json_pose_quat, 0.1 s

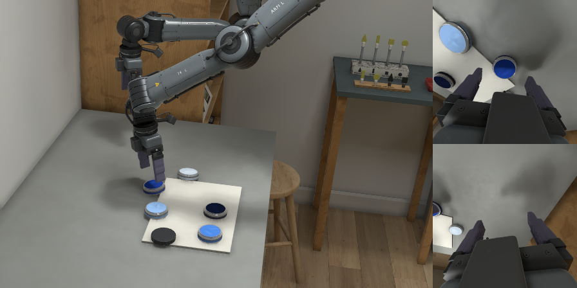R 400 -294 186, 0 0 -100, 0 -100 0, 94. L 422 10 69, -13 7 -99, 12 -99 -9, 94. Base. Camera 942 1571 1009, -37 -81 -46, -92 38 7
{"right": {"position": [0.400, -0.294, 0.186], "rotation": [0.002, -1.000, 0.000, 0.001], "gripper": 0.094}, "left": {"position": [0.422, 0.010, 0.069], "rotation": [0.041, -0.995, -0.062, 0.064], "gripper": 0.094}, "base": [0.000, 0.000, 0.000]}

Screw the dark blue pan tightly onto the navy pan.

{"left": {"position": [0.422, 0.011, 0.061], "rotation": [0.042, -0.995, -0.061, 0.064], "gripper": 0.082}}
